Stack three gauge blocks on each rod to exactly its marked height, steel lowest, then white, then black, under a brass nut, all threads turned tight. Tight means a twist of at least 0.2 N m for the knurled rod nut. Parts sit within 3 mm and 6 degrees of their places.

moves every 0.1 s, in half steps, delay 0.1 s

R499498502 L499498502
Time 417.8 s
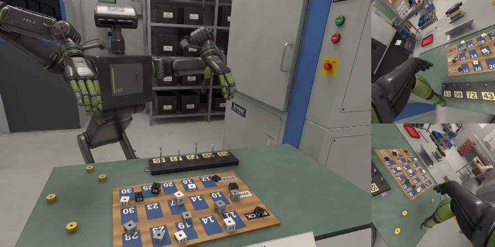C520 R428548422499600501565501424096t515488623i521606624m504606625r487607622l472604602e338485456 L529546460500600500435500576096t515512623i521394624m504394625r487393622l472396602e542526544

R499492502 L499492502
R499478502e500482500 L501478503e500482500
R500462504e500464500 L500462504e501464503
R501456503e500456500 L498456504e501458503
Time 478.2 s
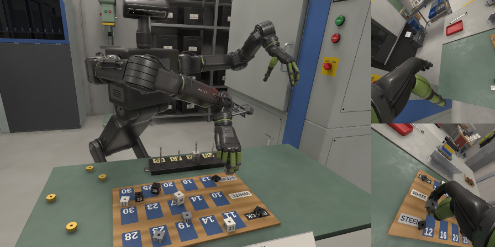C520 R539597419500600500517500401019t515529624i524563625m506563625r490540559l479539553e471522410 L599537488500600500429500570096t515512623i521394624m504394625r487393622l472396602e573523572

R475460601502492501500e525474526
R475464601502492501500r499501499l500501499
R478470600499494502500
R478482596499494502500
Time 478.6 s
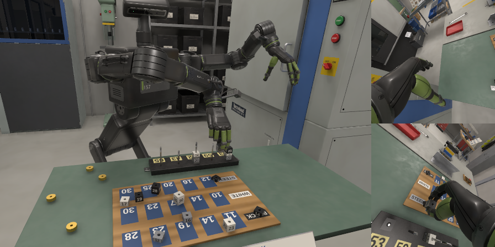C520 R534588441501600500522500403019t515529624i524563625m506563625r490541557l479540552e476516415 L599536488500600500429500570096t515512623i521394624m504394625r487393622l472396602e572522572

R484494570502494501500r500502499l500501499e526512528
R487504540e514532512
R492506516e507528504
R496502505
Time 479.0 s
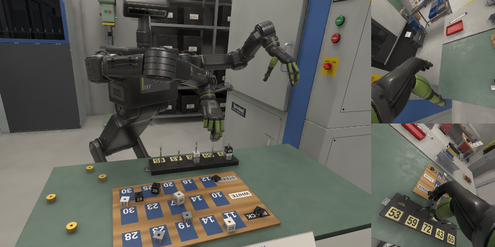C520 R531587457500600500526500403019t515529624i524563625m506563625r490543556l478542551e482519421 L599536489500600500429500570096t515512623i521394624m504394625r487393622l472396602e573523572

hold
hold
R500506500500498500500
R500514500e501526498
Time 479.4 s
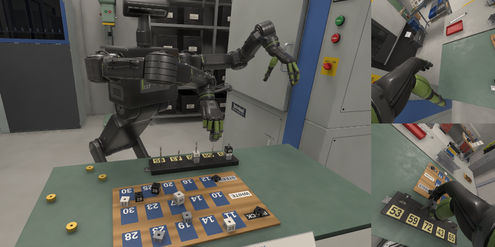C520 R531588457500600500526500403019t515529624i524563625m506563625r490543556l478542550e482520421 L599536488500600500429500570096t515512623i521394624m504394625r487393622l472396602e572522572

R498514499500498500500e501534498
R498514499e499530497
R498520499e500536500 Le501506498
R496530500e498546499
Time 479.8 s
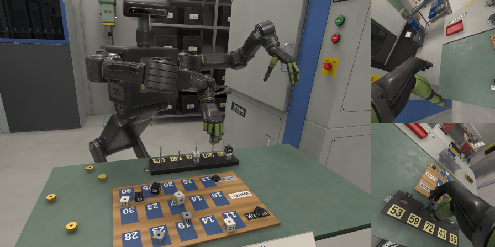C520 R531592457500600500527500404019t515529624i524563625m506563625r490543556l478542550e482528421 L599537488500600500429500570096t515512623i521394624m504394625r487393622l472396602e573523572

R498544499e497552501
R498558499e496566505
R498556499e495558506
R497550501e495548506
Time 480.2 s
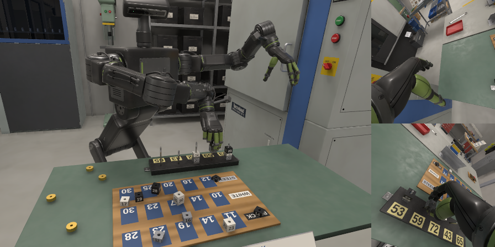C520 R531603458499600500527501404019t515529624i524563625m506563625r490543556l478542550e481541421 L599536488500600500429500570096t515512623i521394624m504394625r487393622l472396602e573523572

R497534501e496532505
R497520501t501513496i499494498m500493497
R498506499t500505499i500498499m500498499
Rt500499500i500501500m500501500
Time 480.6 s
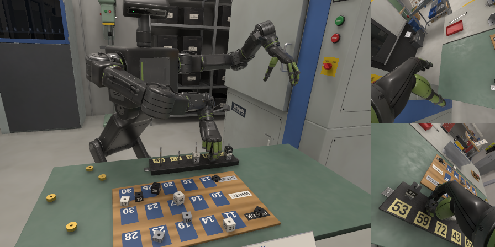C520 R531609458500600500527500404019t515529624i524563625m506563625r490543556l478542550e480545422 L599536488500600500429500570096t515512623i521394624m504394625r487393622l472396602e573523572

Rt500497500i500503500m500503500
Rt500495500i500505500m500505500
Rt500494500i500507500m500508500r500498504l500498504
Rt500496500m500506500r500499504l500499503
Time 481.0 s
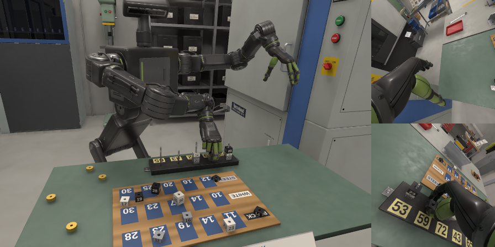C520 R531610458500600500527500404025t515526624i524566625m506566625r490543556l478542550e480545422 L599536488500600500429500570096t515512623i521394624m504394625r487393622l472396602e573523572

Ri500503500m500503500r500498507l501498506
Rl501499502
Rr500500504l501498503
Rr500500502l501499503
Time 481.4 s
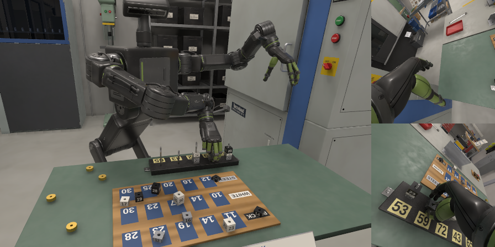C520 R531610458500600500527500404034t515522624i524571625m506572625r490541563l479540556e480545422 L599536488500600500429500570096t515512623i521394624m504394625r487393622l472396602e573523572

Rr500500502
Rr500500502
Rr500500502l500500501
hold
R498494499
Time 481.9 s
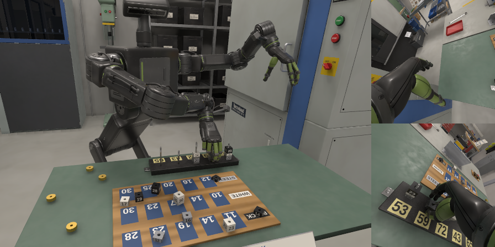C520 R531610457500600500527500404034t515522624i524571625m506572625r490541566l479539559e480545422 L599536488500600500429500570096t515512623i521394624m504394625r487393622l472396602e573523572

R497482501
R497464501
R496438498e508440493
R498418490e509402491
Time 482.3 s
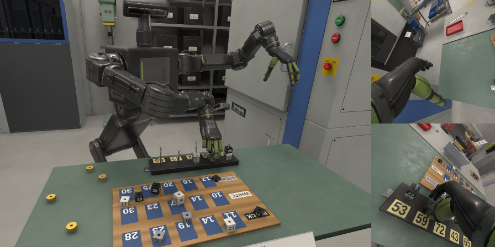C520 R531606458500600500527500404034t515522624i524571625m506572625r490541566l479539559e480544421 L599536488500600500429500570096t515512623i521394624m504394625r487393622l472396602e573523572

R498420468e491410478
R499432439500498500500
R497456416
R498474403
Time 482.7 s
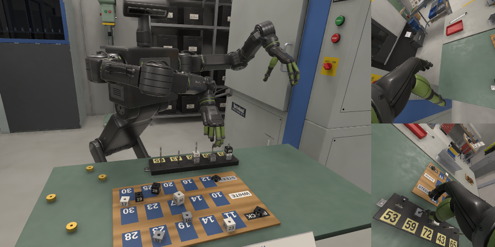C520 R531589448500600500528500404034t515522624i524571625m506572625r490541566l479539559e475525413 L599537488500600500429500570096t515512623i521394624m504394625r487393622l472396602e573523572

R500490400500498500500
R501498398
R501504398e447494463
R499510397498498499500
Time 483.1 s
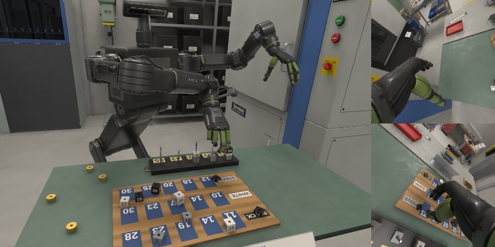C520 R531587429499600500529501404034t515522624i524571625m506572625r490541566l479539559e466524406 L599536488500600500429500570096t515512623i521394624m504394625r487393622l472396602e573523572

R498516399
R499520402501498498500
R500520400
R499524402
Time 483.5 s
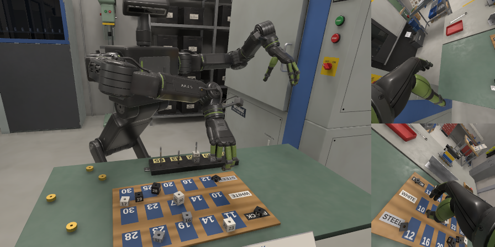C520 R532591404500600501531501405034t515522624i524571625m506572625r490541566l479539559e454526399 L599537488500600500429500570096t515512623i521394624m504394625r487393622l472396602e572522573

R498528403498498499500
R499530406
R500536409
R500536418501498498500
